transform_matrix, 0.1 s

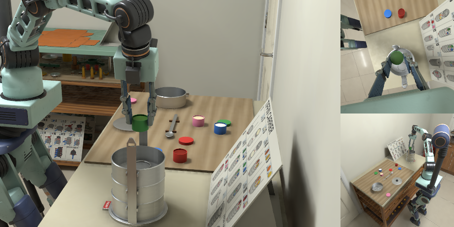R 503 -345 1108, -2 28 -96, 100 2 -1, 42. Base. Camera 748 -1457 1552, -14 92 -36, 99 16 2
matrix: -0.018 1.000 -0.017 0.503 0.959 0.022 0.284 -0.345 0.284 -0.011 -0.959 1.108; gripper: 0.042
base: 0.000 0.000 0.000

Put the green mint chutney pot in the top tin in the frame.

matrix: -0.017 1.000 -0.014 0.503 0.960 0.020 0.279 -0.345 0.279 -0.008 -0.960 1.075; gripper: 0.038
